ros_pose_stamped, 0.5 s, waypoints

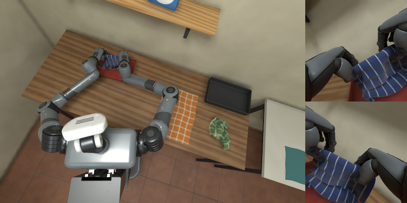R 715 0 146, 44 19 -88, 90 -4 44, 15, tips 16 25 124, 24 55 125, 6 57 126, -13 40 65. L 720 113 148, 42 -24 -88, -90 3 -44, 11, tips 17 -30 124, 24 -58 125, 6 -58 125, -13 -40 65. Base. Camera 16 -136 1146, 33 -10 -94, 1 -99 11
right_pose: {position: {x: 0.7152, y: 0.0001, z: 0.1463}, orientation: {x: 0.683, y: 0.688, z: 0.228, w: 0.091}}
right_gripper: {position: 0.0145}
right_thumb: {thumb_x: 0.0162, thumb_y: 0.0249, thumb_z: 0.1243}
right_index: {index_x: 0.0242, index_y: 0.0548, index_z: 0.1247}
right_middle: {middle_x: 0.0056, middle_y: 0.0570, middle_z: 0.1257}
right_ring: {ring_x: -0.0131, ring_y: 0.0403, ring_z: 0.0651}
left_pose: {position: {x: 0.7197, y: 0.1135, z: 0.1479}, orientation: {x: -0.653, y: 0.715, z: -0.238, w: 0.075}}
left_gripper: {position: 0.0107}
left_thumb: {thumb_x: 0.0170, thumb_y: -0.0305, thumb_z: 0.1236}
left_index: {index_x: 0.0245, index_y: -0.0578, index_z: 0.1248}
left_middle: {middle_x: 0.0056, middle_y: -0.0576, middle_z: 0.1246}
left_ring: {ring_x: -0.0131, ring_y: -0.0402, ring_z: 0.0651}
base: {forward: 0.0000, left: 0.0000, turn_left: 0.000}

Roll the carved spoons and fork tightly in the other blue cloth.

right_pose: {position: {x: 0.7335, y: 0.0123, z: 0.1363}, orientation: {x: 0.689, y: 0.681, z: 0.228, w: 0.096}}
right_gripper: {position: 0.0004}
right_thumb: {thumb_x: 0.0164, thumb_y: 0.0298, thumb_z: 0.1234}
right_index: {index_x: 0.0242, index_y: 0.0534, index_z: 0.1243}
right_middle: {middle_x: 0.0056, middle_y: 0.0549, middle_z: 0.1246}
right_ring: {ring_x: -0.0133, ring_y: 0.0405, ring_z: 0.0645}
left_pose: {position: {x: 0.7407, y: 0.1257, z: 0.1386}, orientation: {x: -0.648, y: 0.720, z: -0.239, w: 0.073}}
left_gripper: {position: 0.0083}
left_thumb: {thumb_x: 0.0171, thumb_y: -0.0321, thumb_z: 0.1233}
left_index: {index_x: 0.0246, index_y: -0.0561, index_z: 0.1237}
left_middle: {middle_x: 0.0056, middle_y: -0.0575, middle_z: 0.1247}
left_ring: {ring_x: -0.0132, ring_y: -0.0402, ring_z: 0.0653}
base: {forward: -0.0001, left: 0.0000, turn_left: 0.000}
